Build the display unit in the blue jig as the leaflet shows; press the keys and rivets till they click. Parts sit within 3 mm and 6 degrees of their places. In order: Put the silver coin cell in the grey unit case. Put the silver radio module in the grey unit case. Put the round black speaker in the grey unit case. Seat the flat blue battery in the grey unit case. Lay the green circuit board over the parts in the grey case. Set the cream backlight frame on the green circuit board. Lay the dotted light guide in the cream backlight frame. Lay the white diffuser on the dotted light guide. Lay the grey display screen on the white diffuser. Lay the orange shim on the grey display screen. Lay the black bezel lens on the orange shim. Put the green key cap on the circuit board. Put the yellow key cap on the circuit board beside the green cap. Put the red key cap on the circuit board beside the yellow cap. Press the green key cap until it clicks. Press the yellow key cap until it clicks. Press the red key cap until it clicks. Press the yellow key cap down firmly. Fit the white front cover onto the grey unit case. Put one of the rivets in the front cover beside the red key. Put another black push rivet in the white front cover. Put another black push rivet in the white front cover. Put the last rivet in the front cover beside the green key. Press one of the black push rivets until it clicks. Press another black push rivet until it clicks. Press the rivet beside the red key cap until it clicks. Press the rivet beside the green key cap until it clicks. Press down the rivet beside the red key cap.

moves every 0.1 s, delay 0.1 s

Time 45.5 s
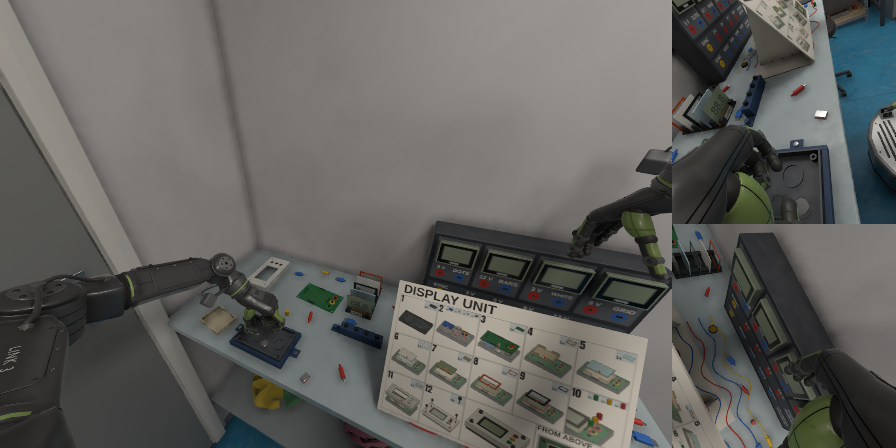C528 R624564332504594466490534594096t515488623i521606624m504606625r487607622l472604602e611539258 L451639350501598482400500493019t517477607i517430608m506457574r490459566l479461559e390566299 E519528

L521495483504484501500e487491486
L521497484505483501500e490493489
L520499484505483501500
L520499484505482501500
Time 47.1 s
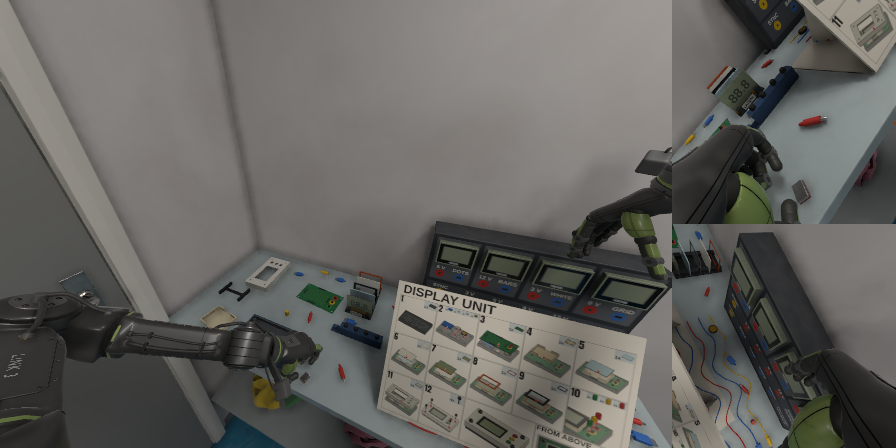C528 R624564332504594466490534594096t515488623i521606624m504606625r487607622l472604602e611539258 L478649331503600503427504432020t517477607i517429608m506457574r490459566l479461559e390570298 E519528

hold
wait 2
L499499500
hold
hold
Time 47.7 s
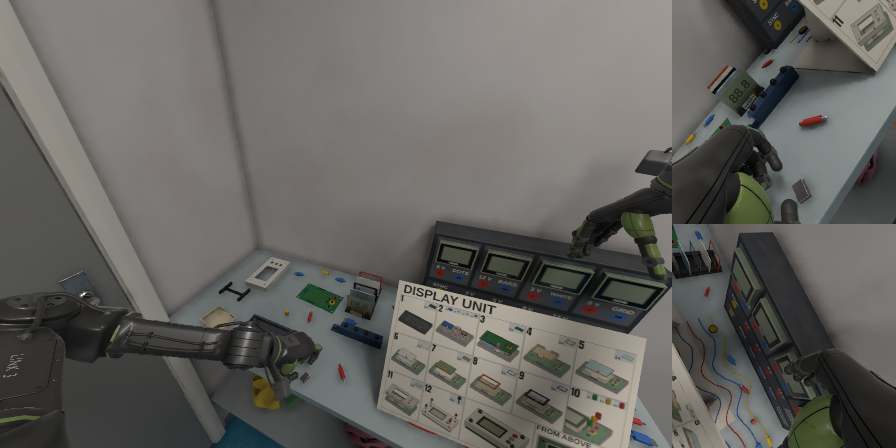C528 R624564332504594466490534594096t515488623i521606624m504606625r487607622l472604602e611539258 L477649331503600503427504432020t517477607i517429608m506457574r490459566l479461559e390570298 E519528

L501507499500497500500
L501514498500494500500
L501515498500495500500
L501512499500497500500
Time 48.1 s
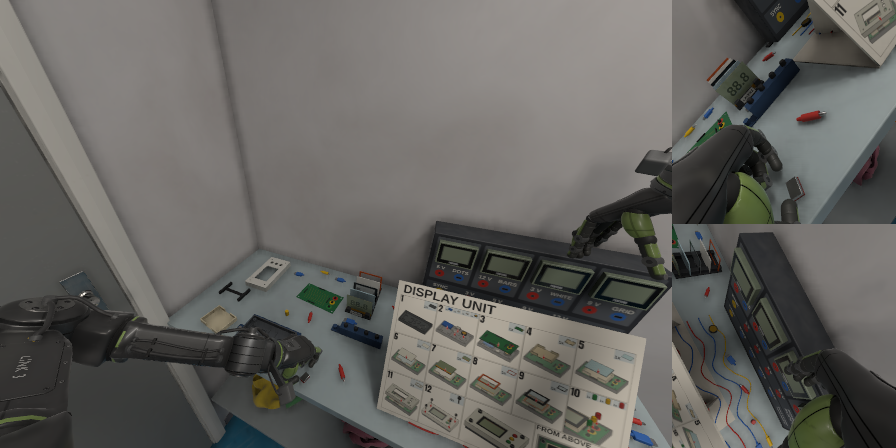C528 R624564332504594466490534594096t515488623i521606624m504606625r487607622l472604602e611539258 L478653331503600503431504428020t517477607i517429608m506457574r490459566l479461559e391572299 E519528

L500510499
L500507499
L500503499
hold
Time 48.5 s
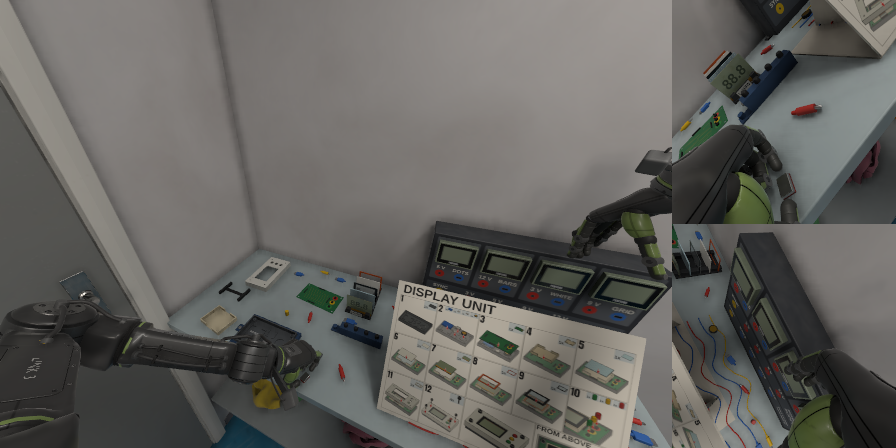C528 R624564332504594466490534594096t515488623i521606624m504606625r487607622l472604602e611539258 L478657331503600503432504427019t517477606i517429608m506457574r490459566l479461559e392575300 E519528

hold
hold
L500501499t500501501
L500500499t500496501i500505500
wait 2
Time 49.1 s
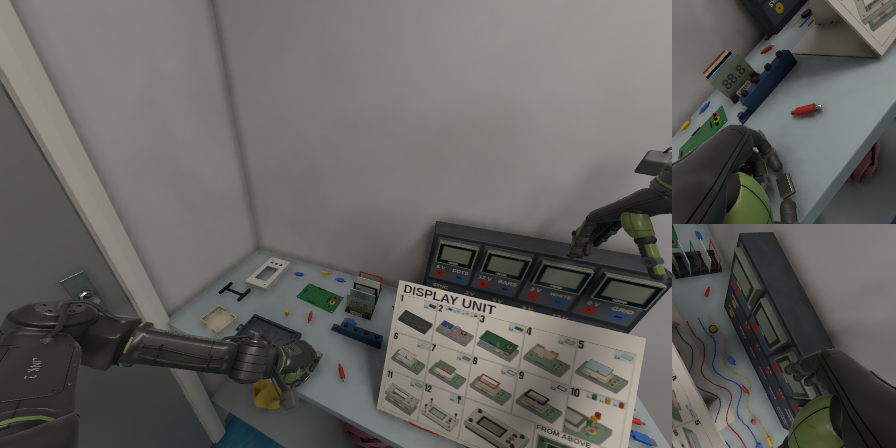C528 R624564332504594466490534594096t515488623i521606624m504606625r487607622l472604602e611539258 L478657331503600503432504427016t516475606i517433608m506457574r490459566l479461559e392575300 E519528

Lt501497500i501505500
Li501505500
Lt501498500i501505500
Lt500497500i500505500
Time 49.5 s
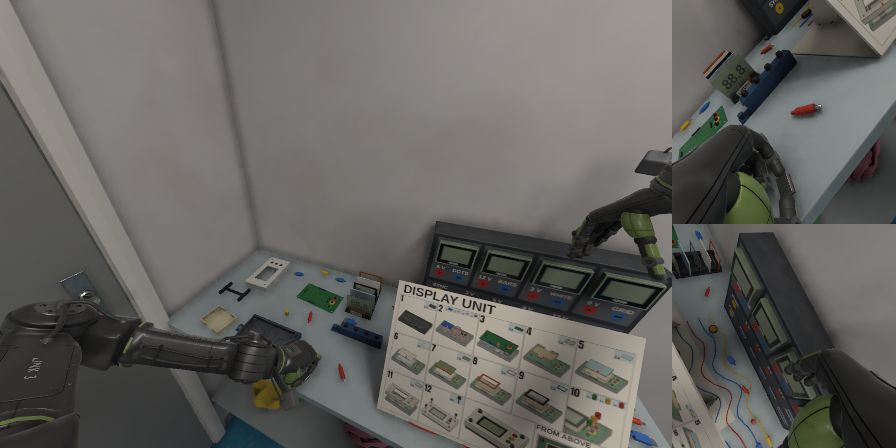C528 R624564332504594466490534594096t515488623i521606624m504606625r487607622l472604602e611539258 L478657331503600503432504427011t517472606i518437608m506457574r490459566l479461559e392575300 E519528

Lt500500501i500501500
Lt500498500i500502499m500500499r500500499l500500499
Lt501497499i501503498m500500497r500500497l500500497
hold
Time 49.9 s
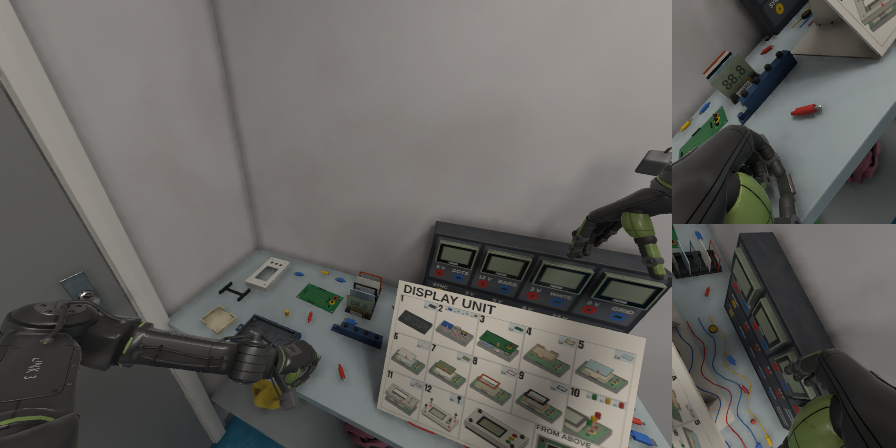C528 R624564332504594466490534594096t515488623i521606624m504606625r487607622l472604602e611539258 L478657331503600503432504427009t517471606i518438608m506457573r490459565l479461558e392575300 E519528

Lt501497499i501505498m500500497r500500497
Lm500500497r500500497l501499498
L500497499t500498499m500500497l501499498
L500493499m500500497r499500497l500499498
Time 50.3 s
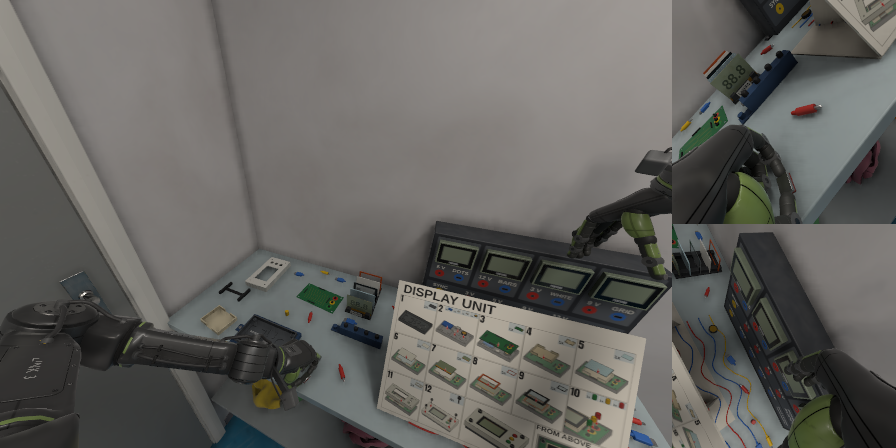C528 R624564332504594466490534594096t515488623i521606624m504606625r487607622l472604602e611539258 L478656331503600503432504427009t518470607i518438608m506457569r491459561l479460555e392575300 E519528

L500487499
L500483499m500500497r500499497l500500498
L500483499
L499485500
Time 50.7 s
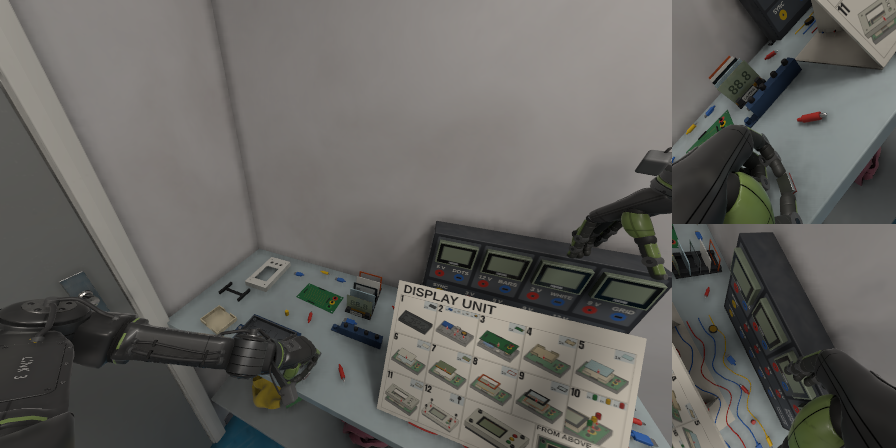C528 R624564332504594466490534594096t515488623i521606624m504606625r487607622l472604602e611539258 L478650331503600503432504427009t518470607i518438608m506456566r490459558l479460553e390572299 E519528

L500490499m500499498r499499499l500499499
hold
hold
hold
L497490502
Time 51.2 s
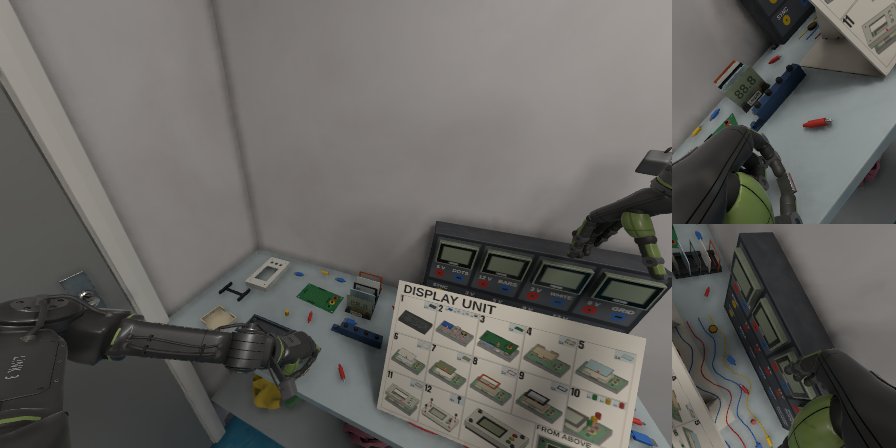C528 R624564332504594466490534594096t515488623i521606624m504606625r487607622l472604602e611539258 L478648331503600503432504427009t518470607i518438608m506456564r490458558l478459552e390571298 E519528

L494481506500501500500
L490479510500506500500
L487483512500513500500
L487489512500516500500
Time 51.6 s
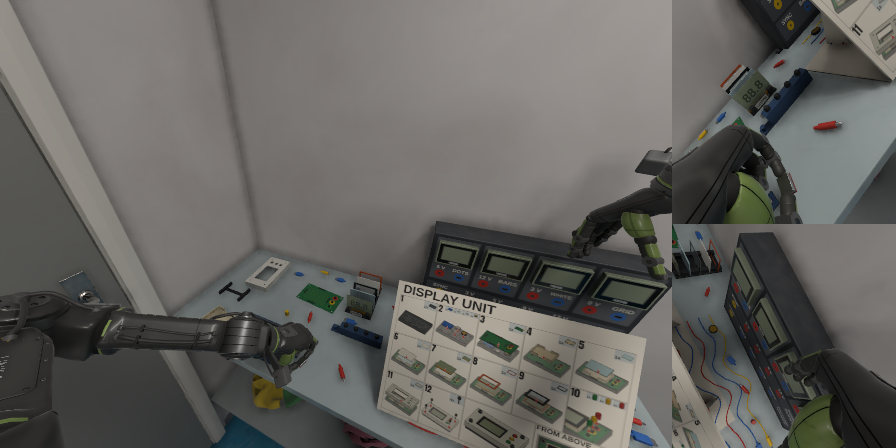C528 R624564332504594466490534594096t515488623i521606624m504606625r487607622l472604602e611539258 L475641334503600502427504431009t518470607i518438608m506455564r490458558l478459552e386566295 E519528

L488495511500517500500
L489498511500518499500t499497498
L489499511500518499500
L490499511500518500500
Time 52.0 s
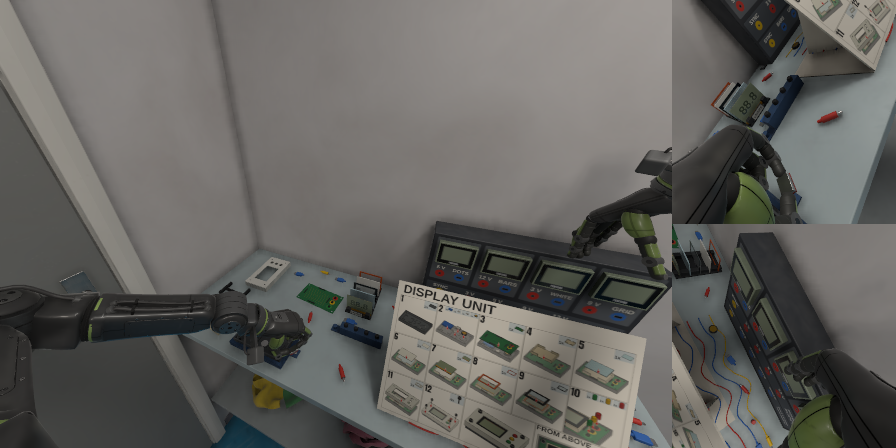C528 R624564332504594466490534594096t515488623i521606624m504606625r487607622l472604602e611539258 L469639340504600501412504453009t518470607i518438608m506455564r490458558l478459552e385563294 E519528

L490499510500518500500
L490499510500518500500
L490499510501518500500
L490499509501518500500
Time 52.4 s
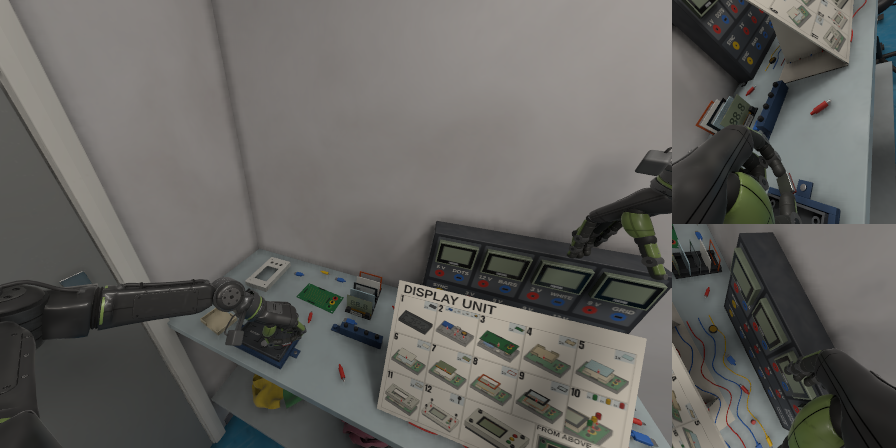C528 R624564332504594466490534594096t515488623i521606624m504606625r487607622l472604602e611539258 L465639345504600500403504478009t518470607i518438608m506455564r490458558l478459552e387564296 E519528

L490499510500518500500e510503511
L490499510500518500500e511502512
L490499510500518500500e514503515
L490499510500518500500
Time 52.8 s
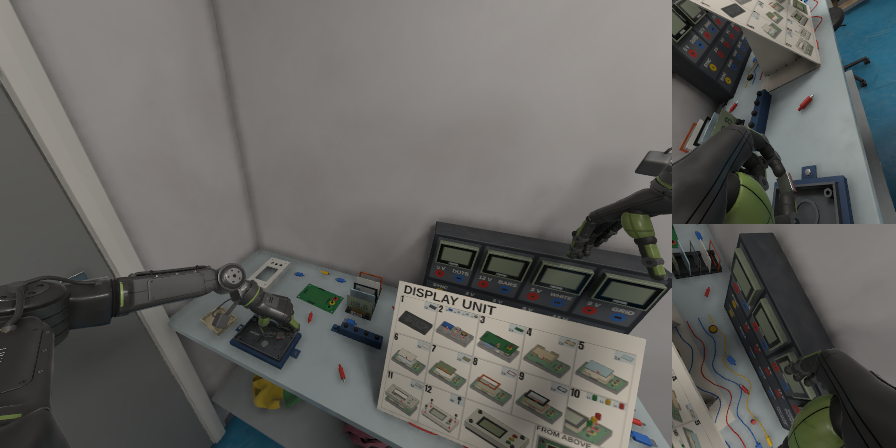C528 R624564332504594466490534594096t515488623i521606624m504606625r487607622l472604602e611539258 L460640350504600499400504505009t518470607i518438608m506455564r490458558l478459552e391565301 E519528

L490499511500518500500
L489501511500518500500
L489503511501517500500
L489511511501515501500
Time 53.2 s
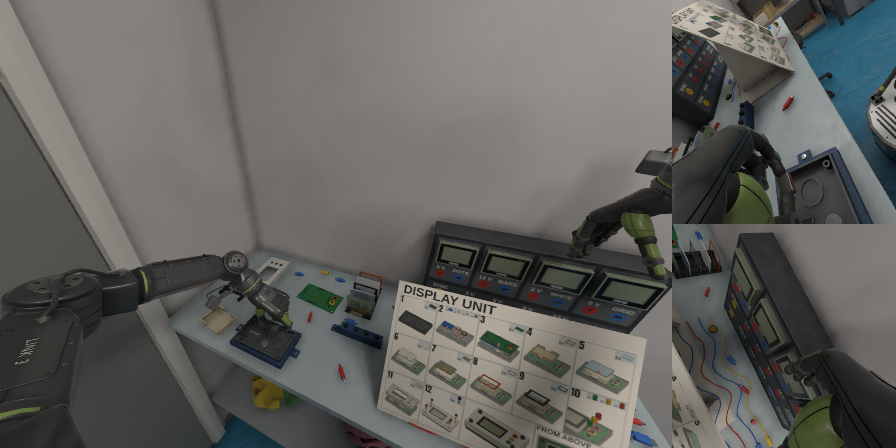C528 R624564332504594466490534594096t515488623i521606624m504606625r487607622l472604602e611539258 L456640355505600498405505532009t518470607i518438608m506455564r490458558l478459552e398568307 E519528

L489520510500511501500
L491522508500506500500
L494519505
L497511502
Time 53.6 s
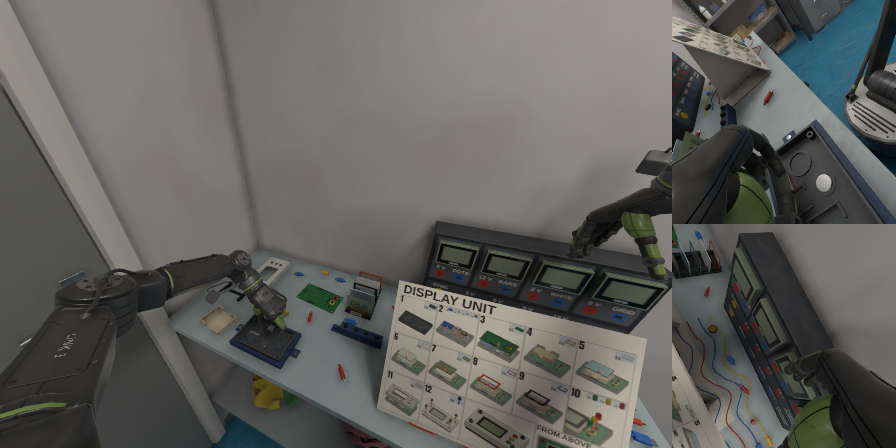C528 R624564332504594466490534594096t515488623i521606624m504606625r487607622l472604602e611539258 L451648359504600498411505545009t518470607i518438608m506455564r490458558l478459552e405573311 E519528

hold
hold
hold
hold
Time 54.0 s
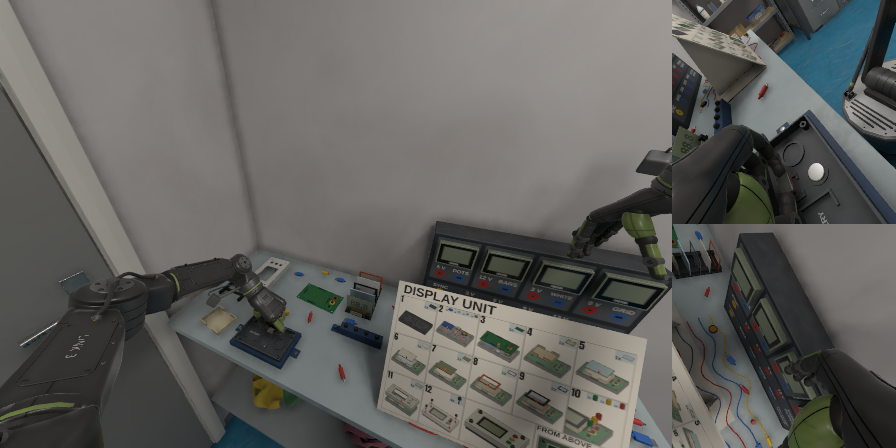C528 R624564331504594466490534594096t515488623i521606624m504606625r487607622l472604602e611539258 L451650360504600498411505545009t518470607i518438608m506455564r490458558l478459552e406574311 E519528

hold
L500500499504500500500
L500500499508499499500
L499501498512498498500e483493489
L499501498514498498500
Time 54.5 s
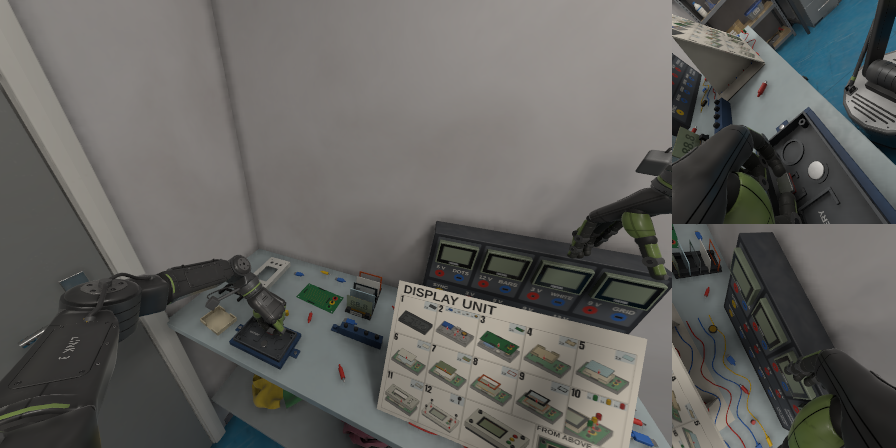C528 R624564331504594466490534594096t515488623i521606624m504606625r487607622l472604602e611539258 L451651360505600506410502544009t518470607i518438608m506455564r490458558l478459552e401572308 E519528

L499500498513498498500
L500501498509499498500
L500502499505499499500
L501503499
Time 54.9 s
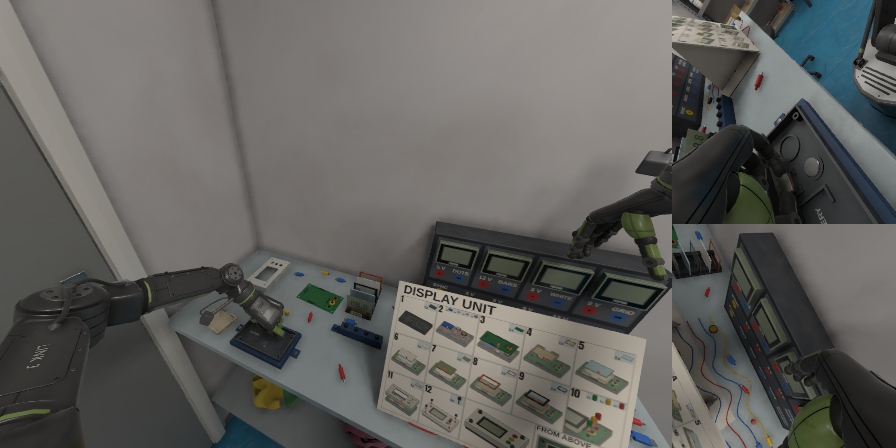C528 R624564332504594466490534594096t515488623i521606624m504606625r487607622l472604602e611539258 L451652361507597523409497542009t518470607i518438608m506455564r490458558l478459552e395571304 E519528

hold
L500500497
L500500496
L501500497
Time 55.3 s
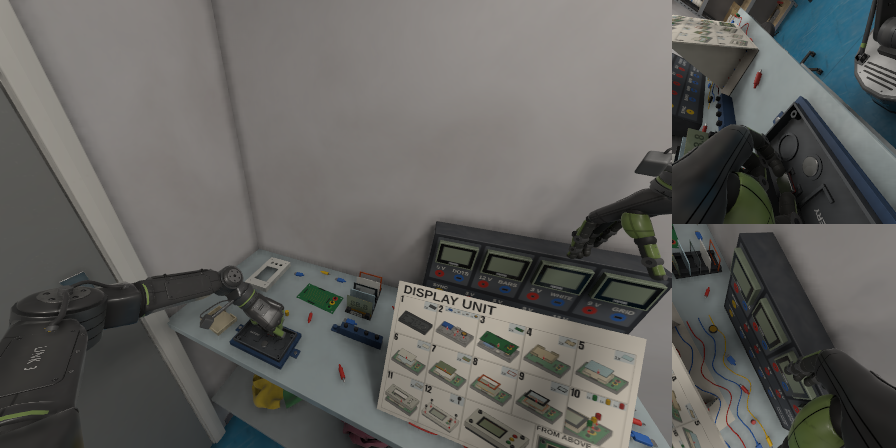C528 R624564332504594466490534594096t515488623i521606624m504606625r487607622l472604602e611539258 L451653360507597523409497541009t518470607i518438608m506455564r490458558l478459552e395572303 E519528

hold
hold
L500499498
Lt499498498i500504499
Lt500499499i500501499
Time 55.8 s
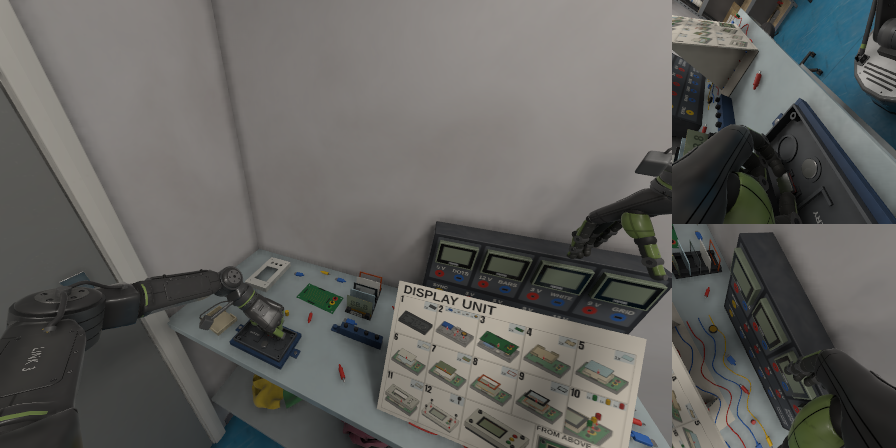C528 R624564332504594466490534594096t515488623i521606624m504606625r487607622l472604602e611539258 L451653360507597523409497541009t518470607i518438608m506455564r490458558l478459552e395572303 E519528

Lt500501500i500499500
Lt500504500i500497500
Lt500506501i500495500
Lt500504500
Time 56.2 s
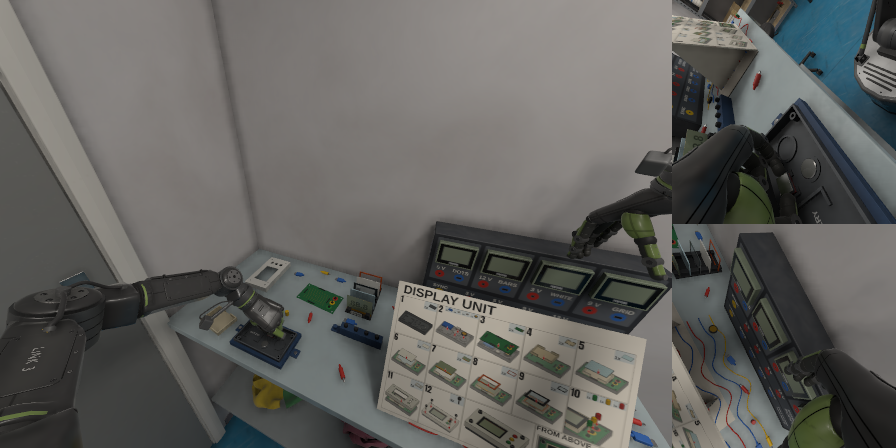C528 R624564332504594466490534594096t515488623i521606624m504606625r487607622l472604602e611539258 L451653360507597523409497541012t517473607i518436608m506455564r490458558l478459552e395571303 E519528

Lt500501500
Li500498500m500501504r500500502l500501502
L501497499i499499500m500501507r500500504l500500503
L501491499m500501507r500501503l500501504
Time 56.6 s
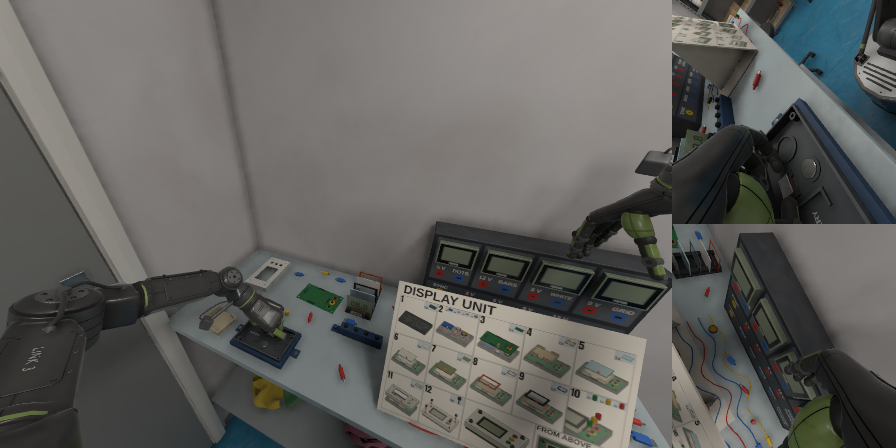C528 R624564332504594466490534594096t515488623i521606624m504606625r487607622l472604602e611539258 L451653360507597523409497541016t517475607i518432608m506456566r490458558l478459553e395572303 E519528

L500485499m500500506r500500502
L500480499r500500502
L500478499r500500502l500500502
L500485499m500500501r500500502
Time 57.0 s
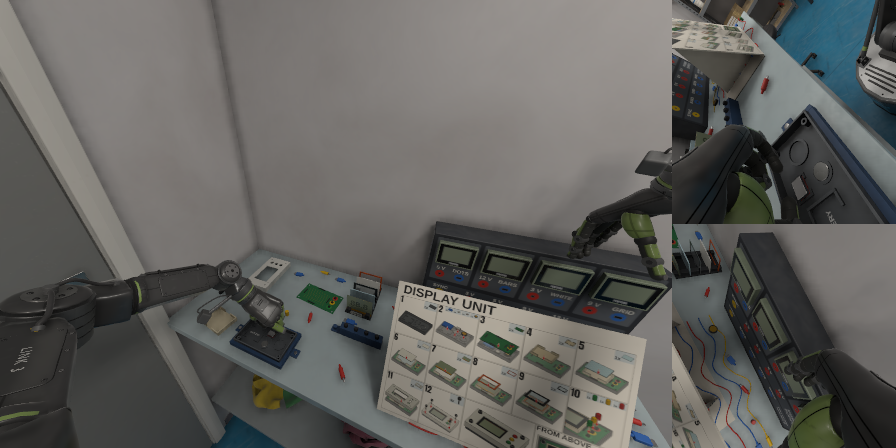C528 R624564332504594466490534594096t515488623i521606624m504606625r487607622l472604602e611539258 L451645360507597523409497541016t517475607i517432608m506457573r490459562l478460557e393569302 E519528

Lm500500501r500500502
Lr500500502l501500501
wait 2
Lr500501501l500501501
hold
L501499498
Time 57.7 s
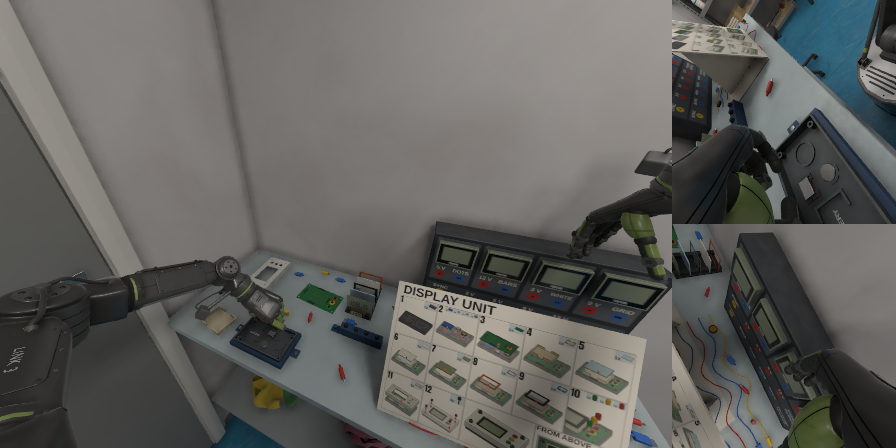C528 R624564332504594466490534594096t515488623i521606624m504606625r487607622l472604602e611539258 L451644360507597523409497541016t517475607i517432608m506457574r490459565l478461559e393568301 E519528

Ll501500500
hold
L500498499l501500500
hold
L500494499
L500487499
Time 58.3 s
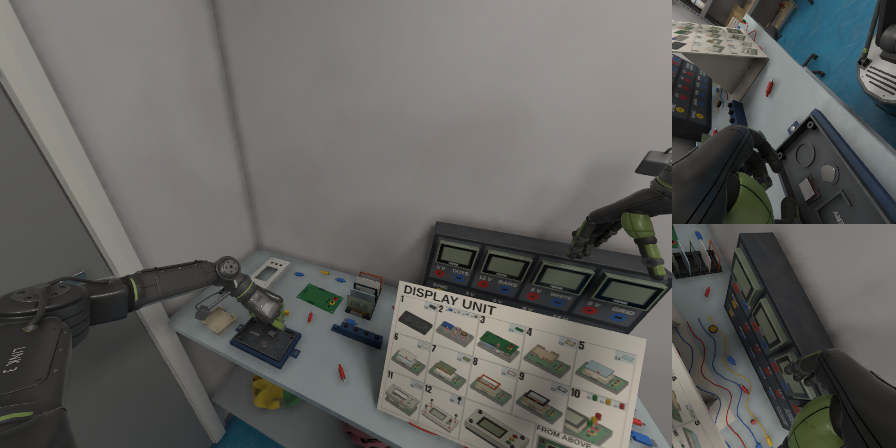C528 R624564332504594466490534594096t515488623i521606624m504606625r487607622l472604602e611539258 L451644360507597523409497541016t517475607i517432608m506457574r490460566l479461559e393568301 E519528

L501478499
L500470499
L500470499e498488500
L501475500
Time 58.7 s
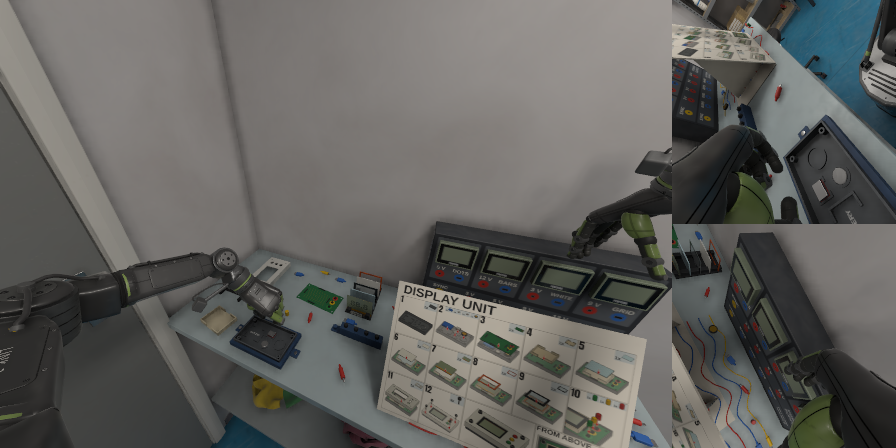C528 R624564332504594466490534594096t515488623i521606624m504606625r487607622l472604602e611539258 L451635359507597523409496541016t517475607i517432608m506457574r490460566l479461559e391566300 E519528

L501484499
hold
L500498499
hold
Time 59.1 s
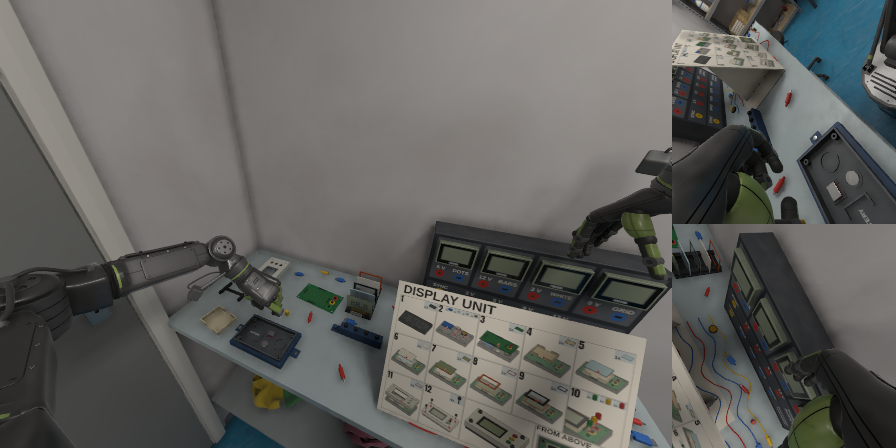C528 R624564332504594466490534594096t515488623i521606624m504606625r487607622l472604602e611539258 L451628360507597523409497541016t517475607i517432608m506457574r490460566l479461559e390562299 E519528

L500499499
B500501497
B500503488
B500507475
B501511462
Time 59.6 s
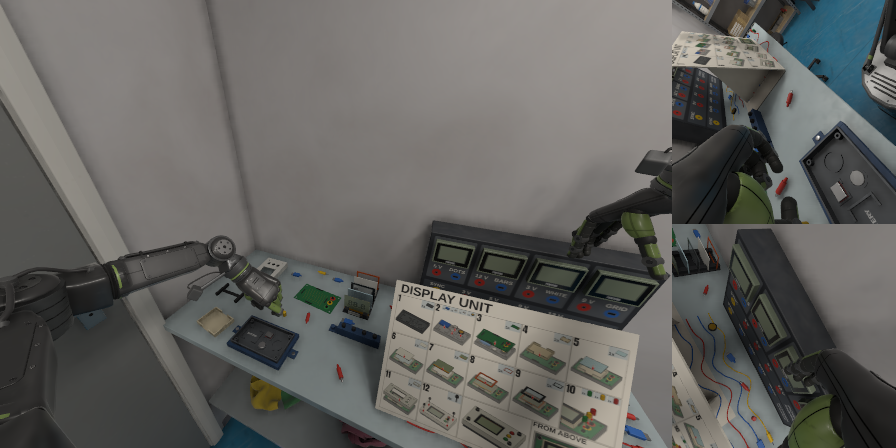C528 R624564332504594466490534594096t515488623i521606624m504606625r487607622l472604602e611539259 L451628360507597523409497541016t517475607i517432608m506457574r490460566l479461559e389562298 E519528

B501514450
B502517441
B502519434
B502520430
